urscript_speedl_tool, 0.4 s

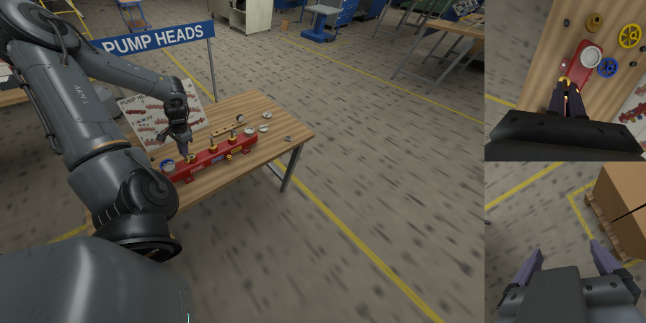R 239 747 -238, 46 88 13, 26 0 -96, 94. L -260 578 512, -9 99 -11, -75 0 66, 11. Base. Head 75 52. Camera 1594, 0 78 62, 100 0 0

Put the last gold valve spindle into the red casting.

speedl(in_tool([0.000, 0.000, 0.000, 0.00, 0.00, 0.00]), a=5) # right
rq_move(0) # right
speedl(in_tool([-0.091, 0.066, -0.005, 0.00, 0.00, 0.00]), a=5) # left
rq_move(255) # left
set_base([0.000, 0.000, 0.000])
set_head([0.00, 0.00])
